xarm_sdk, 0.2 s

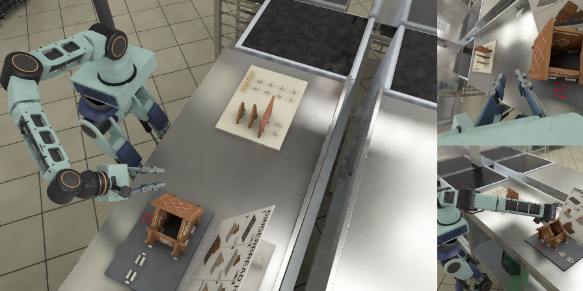R 420 -353 188, 40 67 -63, 38 -74 -55, 28. Base. Camera 804 -742 1092, -24 52 -82, 91 42 0
arm.set_servo_cartesian([420.1, -352.6, 188.1, -138.6, -33.4, 0.9])
arm.set_gripper_position(171)
base.move(0.0, 0.0, 0.0)

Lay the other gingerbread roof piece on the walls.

arm.set_servo_cartesian([443.4, -308.1, 181.1, -142.8, -36.5, 11.3])
base.move(-0.2, -0.2, 0.0)
